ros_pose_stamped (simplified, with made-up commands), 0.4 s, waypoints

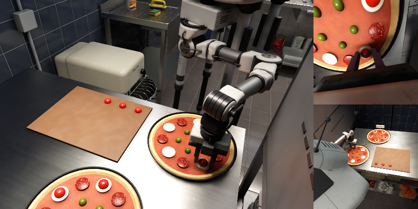R 603 415 37, 0 0 -100, -49 87 0, 37. Base. Camera 1020 640 614, -52 -58 -63, -76 64 4
pose: {position: {x: 0.6025, y: 0.4152, z: 0.0366}, orientation: {x: -0.253, y: 0.967, z: 0.002, w: 0.002}}
gripper: {position: 0.0366}
base: {forward: 0.0000, left: 0.0000, turn_left: 0.000}

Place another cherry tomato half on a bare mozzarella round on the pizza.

pose: {position: {x: 0.6050, y: 0.3999, z: 0.0645}, orientation: {x: -0.253, y: 0.967, z: 0.002, w: 0.002}}
gripper: {position: 0.0406}
base: {forward: -0.0001, left: 0.0000, turn_left: 0.000}
